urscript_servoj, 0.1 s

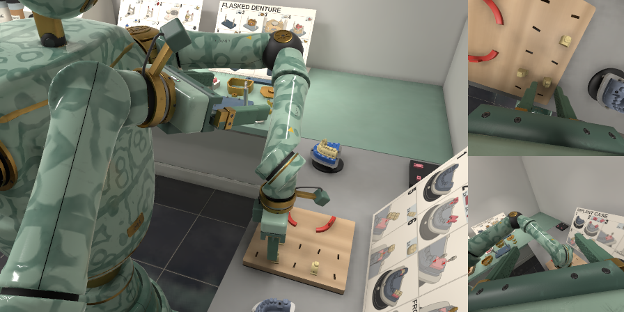R joints 84 38 -44 141 -132 74 24, 370 -2 1287, 43 85 -29, 88 -47 -7, 110. L joints 101 21 -114 102 111 -79 112, 435 71 915, 1 -1 -100, 16 -99 1, 35. Torso joints 346. Base. Camera 548 -469 1533, -29 76 -58, 94 35 0
servoj([1.4596, 0.6636, -0.7733, 2.4536, -2.3113, 1.2921, 0.4112]) # right
rq_move(0) # right
servoj([1.7613, 0.3699, -1.9942, 1.7885, 1.9387, -1.3705, 1.9591]) # left
rq_move(174) # left
set_torso([0.346])
set_base([0.000, 0.000, 0.0000])

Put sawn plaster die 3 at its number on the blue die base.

servoj([1.7333, 0.3634, -1.9989, 1.7655, 1.9139, -1.3584, 1.9382]) # left
rq_move(181) # left
